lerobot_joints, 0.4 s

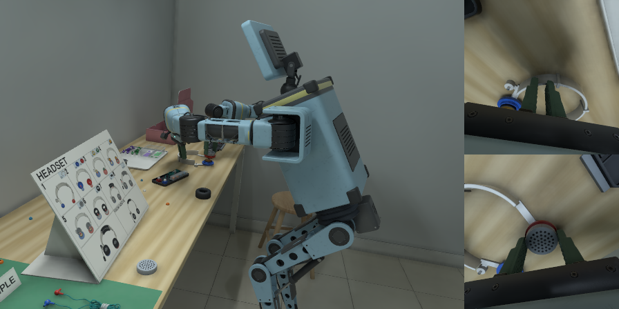R joints 108 33 -81 95 79 -92 -103, 537 -152 35, 0 1 -100, -27 -96 -1, 51. L joints 114 9 -87 60 -84 83 108, 596 12 39, -13 -21 -97, 85 -53 0, 14. Torso joints 345. Base. Camera -253 1421 586, 37 -88 -30, -90 -42 10
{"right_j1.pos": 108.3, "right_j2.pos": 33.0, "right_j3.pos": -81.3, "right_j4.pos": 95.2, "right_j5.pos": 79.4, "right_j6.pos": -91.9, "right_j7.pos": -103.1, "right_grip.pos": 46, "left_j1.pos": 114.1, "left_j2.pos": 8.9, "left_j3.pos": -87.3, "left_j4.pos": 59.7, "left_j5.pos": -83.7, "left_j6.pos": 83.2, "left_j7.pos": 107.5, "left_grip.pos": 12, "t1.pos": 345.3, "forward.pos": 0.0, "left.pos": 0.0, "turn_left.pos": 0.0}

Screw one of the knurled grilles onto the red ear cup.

{"right_j1.pos": 110.0, "right_j2.pos": 33.2, "right_j3.pos": -84.2, "right_j4.pos": 94.9, "right_j5.pos": 80.7, "right_j6.pos": -89.9, "right_j7.pos": -154.2, "right_grip.pos": 38, "left_j1.pos": 113.7, "left_j2.pos": 8.5, "left_j3.pos": -87.5, "left_j4.pos": 58.9, "left_j5.pos": -83.7, "left_j6.pos": 83.3, "left_j7.pos": 107.2, "left_grip.pos": 12, "t1.pos": 345.9, "forward.pos": -0.1, "left.pos": -0.1, "turn_left.pos": 0.0}
